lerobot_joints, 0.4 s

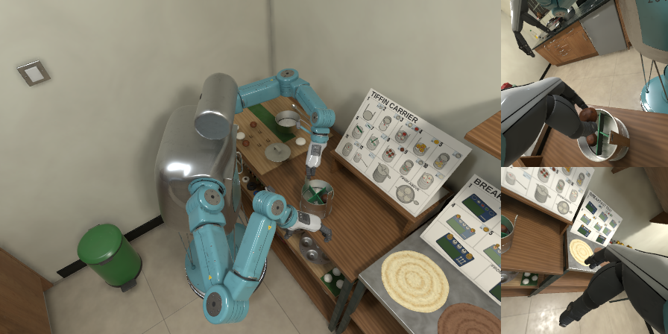R joints 63 74 -15 140 80 -102 53, 401 -313 1052, 0 0 -100, 100 0 0, 96, tips 15 -12 123, 21 106 124, 4 106 125. L joints 105 27 -87 99 113 -66 -30, 441 12 965, -6 7 -100, 17 98 6, 15, tips 14 -26 125, 15 -68 126, 6 -44 66. Torso joints 228. Base. Camera 325 -802 1947, -9 65 -75, 100 4 -9
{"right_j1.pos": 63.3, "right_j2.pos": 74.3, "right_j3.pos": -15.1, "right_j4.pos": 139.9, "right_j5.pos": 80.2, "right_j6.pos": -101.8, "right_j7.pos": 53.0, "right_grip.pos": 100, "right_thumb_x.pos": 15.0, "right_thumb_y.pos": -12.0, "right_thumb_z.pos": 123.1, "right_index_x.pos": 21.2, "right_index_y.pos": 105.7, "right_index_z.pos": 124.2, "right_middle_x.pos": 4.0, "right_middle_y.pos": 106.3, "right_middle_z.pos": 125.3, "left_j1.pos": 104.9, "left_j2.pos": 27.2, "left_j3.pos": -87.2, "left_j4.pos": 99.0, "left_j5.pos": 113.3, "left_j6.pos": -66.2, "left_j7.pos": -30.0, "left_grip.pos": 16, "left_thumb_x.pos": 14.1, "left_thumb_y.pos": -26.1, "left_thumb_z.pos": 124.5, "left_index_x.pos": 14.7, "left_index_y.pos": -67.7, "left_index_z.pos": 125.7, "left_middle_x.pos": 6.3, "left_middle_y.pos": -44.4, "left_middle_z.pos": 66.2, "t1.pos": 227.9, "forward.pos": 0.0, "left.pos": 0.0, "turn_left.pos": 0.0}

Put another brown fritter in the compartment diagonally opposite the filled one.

{"right_j1.pos": 63.1, "right_j2.pos": 74.4, "right_j3.pos": -15.0, "right_j4.pos": 139.9, "right_j5.pos": 80.3, "right_j6.pos": -101.6, "right_j7.pos": 52.9, "right_grip.pos": 100, "right_thumb_x.pos": 15.0, "right_thumb_y.pos": -12.0, "right_thumb_z.pos": 123.1, "right_index_x.pos": 21.2, "right_index_y.pos": 105.6, "right_index_z.pos": 124.3, "right_middle_x.pos": 4.0, "right_middle_y.pos": 106.3, "right_middle_z.pos": 125.3, "left_j1.pos": 104.8, "left_j2.pos": 25.7, "left_j3.pos": -87.2, "left_j4.pos": 97.7, "left_j5.pos": 113.4, "left_j6.pos": -66.1, "left_j7.pos": -30.8, "left_grip.pos": 1, "left_thumb_x.pos": 14.1, "left_thumb_y.pos": -32.5, "left_thumb_z.pos": 123.4, "left_index_x.pos": 15.2, "left_index_y.pos": -60.7, "left_index_z.pos": 123.8, "left_middle_x.pos": 6.3, "left_middle_y.pos": -44.5, "left_middle_z.pos": 66.1, "t1.pos": 227.8, "forward.pos": 0.0, "left.pos": -0.1, "turn_left.pos": 0.0}
